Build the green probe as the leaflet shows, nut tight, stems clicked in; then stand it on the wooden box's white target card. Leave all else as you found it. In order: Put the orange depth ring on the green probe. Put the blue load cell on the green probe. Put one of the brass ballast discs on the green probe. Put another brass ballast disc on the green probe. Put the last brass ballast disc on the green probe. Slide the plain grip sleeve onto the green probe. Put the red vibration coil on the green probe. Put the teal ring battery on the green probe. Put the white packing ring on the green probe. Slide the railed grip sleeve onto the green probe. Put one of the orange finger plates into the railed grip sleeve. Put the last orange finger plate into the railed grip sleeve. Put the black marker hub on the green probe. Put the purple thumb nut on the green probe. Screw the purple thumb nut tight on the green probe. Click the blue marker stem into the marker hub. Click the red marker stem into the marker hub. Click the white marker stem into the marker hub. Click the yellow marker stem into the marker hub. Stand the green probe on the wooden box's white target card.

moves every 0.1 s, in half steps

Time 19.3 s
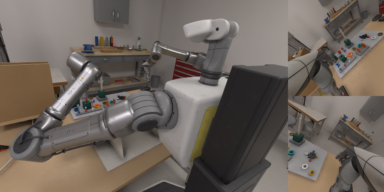C525 R509585512500600500454500589104t509490633i525612635m507613635r489613631e608541497 L426590425500600500546500411104t509510633i525388635m507387635r489387631e418599339

R502498499 L502498499
R503496500 L502494499
R503486500e498492501 L502486499e500488503
R504474499e498478501 L504474499e500476503
R503462497e498466501 L504462499e501464502
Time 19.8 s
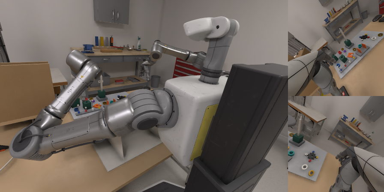C525 R509582512500600500454500589104t509490633i525612635m507613635r489613631e608538497 L426588425500600500546500411104t509510633i525388635m507387635r489387631e418596339

R503454497e497458500 L503452497e500456503
R502442499e497452500 L502442499e498448507
R503442500e497450500 L502440499e496446508
R503446500e497454500 L503446500e498450504
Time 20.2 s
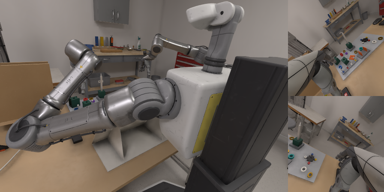C525 R509573512500600500454500589104t509490633i525612635m507613635r489613631e608529497 L426579425500600500546500411104t509510633i525388635m507387635r489387631e418586340

R503454500e498456501 L503452500e500454503
R503456497e497458500 L503454500e501456502
R503450497e497454500 L503450497e500454503
R503452497e497458500 L503454497e500456503
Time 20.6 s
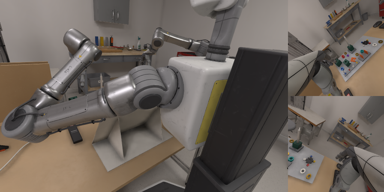C525 R509562512500600500454500589104t509490633i525612635m507613635r489613631e608519497 L426568425500600500546500411104t509510633i525388635m507387635r489387631e418576340

R503456500e497462500 L504456499e500460503
R503460500e498462501 L503458500e500460503
R503456500e497460500 L503456500e500458503
R503456497e497460500 L502456499e500458503
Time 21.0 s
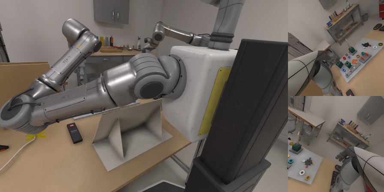C525 R509553512500600500454500589104t509490633i525612635m507613635r489613631e608510497 L426559425500600500546500411104t509510633i525388635m507387635r489387631e418568340

R503458497e497462500 L503458497e500460503
R504462499e498466501 L503460497e501462502
R503456500e498462501 L503456500e500460503
R503456500e497460500 L503454500e501458504
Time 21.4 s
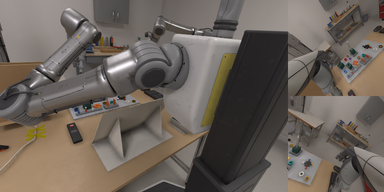C525 R509545512500600500454500589104t509490633i525612635m507613635r489613631e608502497 L426551425500600500546500411104t509510633i525388635m507387635r489387631e418560340

R502460499e497462500 L504460499e501460502
R503470497e498468501 L503470497e505468496
R503482497e498480501 L503480497e504480499
hold
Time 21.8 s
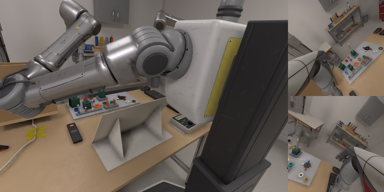C525 R509539512500600500454500589104t509490633i525612635m507613635r489613631e608495497 L426545425500600500546500411104t509510633i525388635m507387635r489387631e418553339

hold
hold
hold
hold
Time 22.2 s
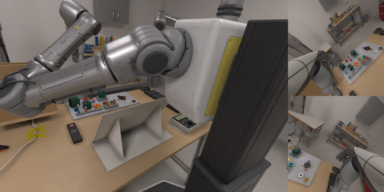C525 R509539512500600500454500589104t509490633i525612635m507613635r489613631e608495497 L426545425500600500546500411104t509510633i525388635m507387635r489387631e418553339

R504492499 L503478497e487470497
R503488500 L503462500e478444492
R503488500 L502466499e482454494
Le494482500
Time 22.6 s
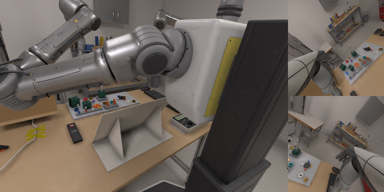C525 R509538512500600500454500589104t509490633i525612635m507613635r489613631e608494497 L426540425500600499546500411104t509510633i525388635m507387635r489387631e415545338

hold
hold
L504498499
R503498497
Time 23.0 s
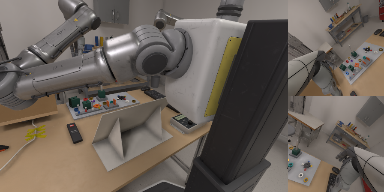C525 R509538512500600500454500589104t509490633i525612635m507613635r489613631e608494497 L426540425500600500546500411104t509510633i525388635m507387635r489387631e415545337

R505498496 L506496498
R507496496 L506496498
R506496498 L506496498
L504496499
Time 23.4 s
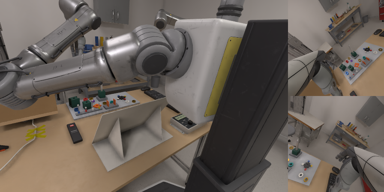C525 R509537512500600500454500589104t509490633i525612635m507613635r489613631e608494497 L427539425500600500546500411104t509510633i525388635m507387635r489387631e415545338

hold
hold
hold
R503500495497500503500
R501502489491502508500
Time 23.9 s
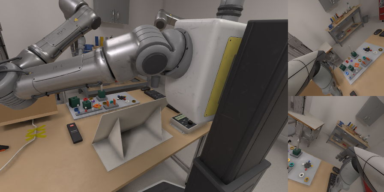C525 R509538511499600498454501589104t509490633i525612635m507613635r489613631e608494497 L426539425500600500546500411104t509510633i525388635m507387635r489387631e415545338

R499506483483504514500
R497508474475504521500e518522503
R496508464468506527500e528524502
R495504457459510532500e535528502
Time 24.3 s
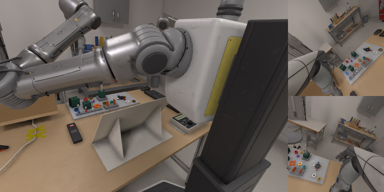C525 R507539505484597480457511590104t509490633i525612635m507613635r489613631e612498497 L426539425500600500546500411104t509510633i525388635m507387635r489387631e415545338

R494496453450516540500e543538501
R493482451439520546500e551540499
R494468450430524551500e557548496
R497450453420528554500e562550493
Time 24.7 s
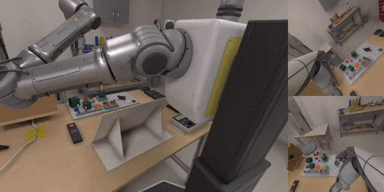C525 R503534494451570448463537585104t509490633i525612635m506613635r489613631e622505497 L426539425500600500546500411104t509510633i525388635m507387635r489387631e415545338

R503434461413532558500e569554489
R510418471407534560500e572558484
R516414482402536561500e574558480
R521414488404534560500e567552477
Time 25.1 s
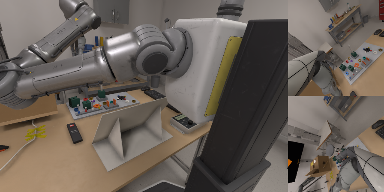C525 R504515488420504440459569559104t509490633i525612635m506613635r489613631e637514494 L427539425500600500546500411104t509510633i525388635m507387635r489387631e415545338

R528430490409532556500e560556475
R533442493413532552500e556556474
R539462496415532545500e551556473
R544478502415534542500e541552474
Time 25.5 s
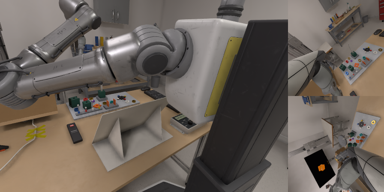C525 R510503488418449474443579525104t509490633i525612635m506613635r489613631e649523489 L427539425500600500546500411104t509510633i525388635m507387635r489387631e415545338

R553492516412538538500e542548472
R561506538401544534500e538546473
R575522570385550531500e537542472
R587536604366556537500e526536475
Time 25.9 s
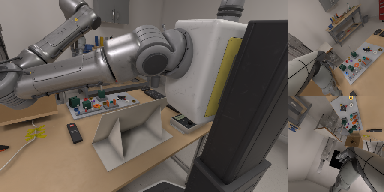C525 R521503499431435533430572494104t509490633i525612635m506613635r489613631e658530483 L427539425500600500546500411104t509510633i525388635m507387635r489387631e415545338

R596550623351560544500e523526481
R596558623349560551500e515518487
R590558604359556556500e511508491
R584554581370556560500
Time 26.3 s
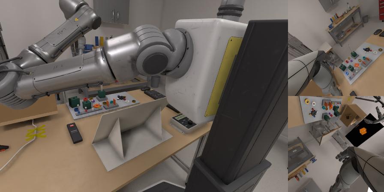C525 R544518528477501597404516477104t509490633i525612635m506613635r489613631e662533480 L427539425500600500546500411104t509510633i525388635m507387635r489387631e415545338

R576548556380556559500
R566544536387554558500e502502499
R558540516394554555500e500498500
R551534502403554550500e504498499
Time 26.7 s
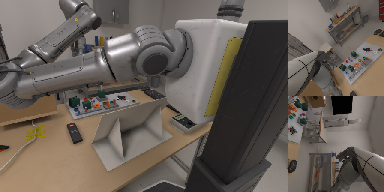C525 R558530534497568574406474520104t509490633i525612635m506613635r489613631e664533479 L427539425500600500546500411104t509510633i525388635m507387635r489387631e415545338

R544528487412550545500
R537522479421548540500
R531518474427546535500
R527512473434542530500
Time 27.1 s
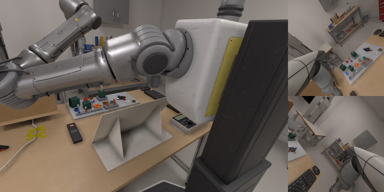C525 R564536528491595529428473564104t509490633i525612635m506613635r489613631e665534478 L427539425500600500546500411104t509510633i525388635m507387635r489387631e415545338

R522508471441536523500
R520504470450532518500
R517500473459528513500
R515498477466522510500
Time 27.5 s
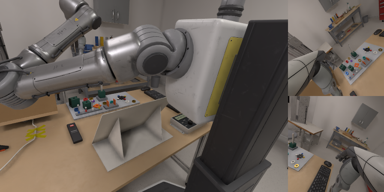C525 R568538522481598499447491584104t509490633i525612635m506613635r489613631e666533477 L427539425500600500546500411104t509510633i525388635m507387635r489387631e415545338

R510496481472518508500
R508498485481512505500
R505498491490508503500
R503498495496502501500
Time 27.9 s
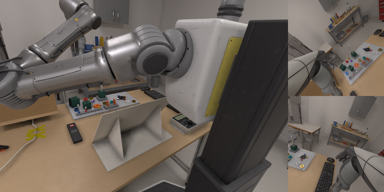C525 R569538519477597489454499589104t509490633i525612635m506613635r489613631e667533477 L427539425500600500546500411104t509510633i525388635m507387635r489387631e415545338

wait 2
R500498497500500500500
hold
B499499501
R502500499 B496496504
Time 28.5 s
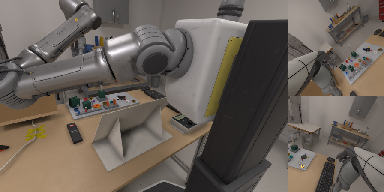C525 R569537519477597488454500589104t509490633i525612635m506613635r489613631e667532477 L427539425500600500546500411104t509510633i525388635m507387635r489387631e415545338

B492492509
B489489513
B485485517
B482482520
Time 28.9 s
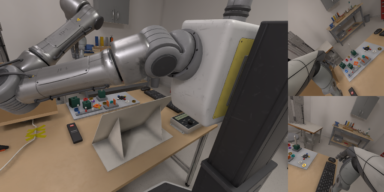C525 R569537517478597487451500587104t509490633i525612635m506613635r489613631e668532478 L430539418500600500549500413104t509510633i525388635m507387635r489387631e422545331

B479478524
B476475528
B472471532
B469468535
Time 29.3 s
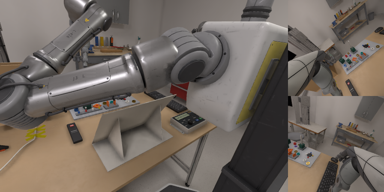C525 R569538513478597486445500584104t509490633i525612635m506613635r489613631e672532482 L437539406500600500555500416104t509510633i525388635m507387635r489387631e437545316

B467464539
B464462542
B462459545
B459457547
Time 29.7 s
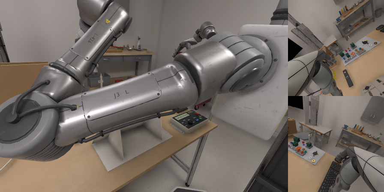C525 R572538506480597483435500576104t509490633i525612635m506613635r489613631e677532488 L454539383500600500565500424104t509510633i525388635m507387635r489387631e463545295

B457454550
B455451553
B454449556
B452447557
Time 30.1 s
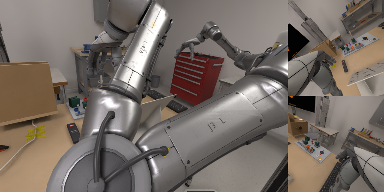C525 R575537499483597481424500565104t509490633i525612635m506613635r489613631e681532496 L478539359500600500575500434104t509510633i525388635m507387635r489387631e499545274

B450446558
B449444560
B448443562
R503498500 B447442563
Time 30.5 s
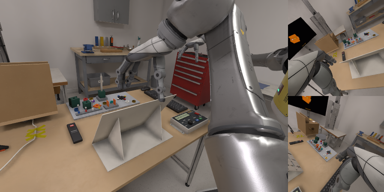C525 R580537491487597478414500551104t509490633i525612635m506613635r489613631e686532506 L508539336500600500586500448104t509510633i525388635m507387635r489387631e544545257

B447441563
B447441564
B446440564
B446441564
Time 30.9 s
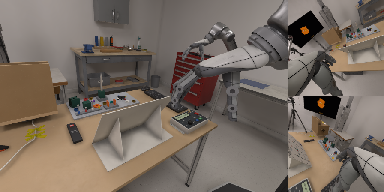C525 R587537483491597476406500535104t509490633i525612635m506613635r489613631e688532518 L544539319500600500594500465104t509510633i525388635m507387635r489387631e594545246

B447441563
B447442563
B448442562
B449443561
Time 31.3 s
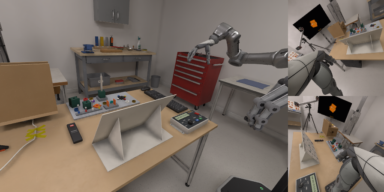C525 R595537478495597475402500518104t509490633i525612635m506613635r489613631e688532529 L583539308500600500598500482104t509510633i525388635m507387635r489387631e644545246

B450444560
B451446559
B452448557
B453450555
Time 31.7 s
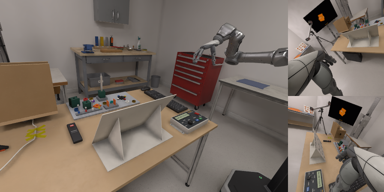C525 R602537474499597474400500503104t509490633i525612635m506613635r489613631e686532540 L615539304500600500600500497104t509510633i525388635m507387635r489387631e691545253

B456452552
B458454549
B460457547
B462460544
